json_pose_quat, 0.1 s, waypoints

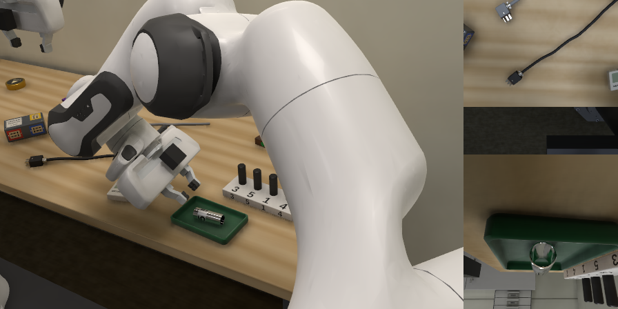R 411 125 70, 6 -76 -64, 100 8 0, 32. L 447 515 304, 0 0 -100, 0 -100 0, 80. Camera -190 -359 626, 72 45 -53, 50 -87 -7
{"right": {"position": [0.411, 0.125, 0.070], "rotation": [0.310, 0.615, 0.666, -0.287], "gripper": 0.032}, "left": {"position": [0.447, 0.515, 0.304], "rotation": [0.000, 1.000, 0.000, 0.000], "gripper": 0.080}}

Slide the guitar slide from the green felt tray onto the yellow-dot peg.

{"right": {"position": [0.411, 0.119, 0.060]}}
